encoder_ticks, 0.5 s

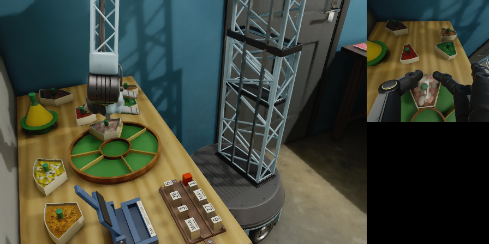R joints -6 83 11 81 120 -65 79, 652 -30 933, -23 -70 -68, -95 31 0, 23, tips 0 -24 176, 30 108 170, 0 22 178, -30 108 170. Torso joints 885. Camera 983 915 1525, -48 -68 -56, -82 58 0
1982,2995,2178,2966,3414,1307,2946,23,0,-24,176,30,108,170,0,22,178,-30,108,170,885

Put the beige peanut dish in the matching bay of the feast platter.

2048,2933,2108,3168,3327,1473,3045,48,0,-37,176,30,124,157,0,34,178,-30,124,157,885
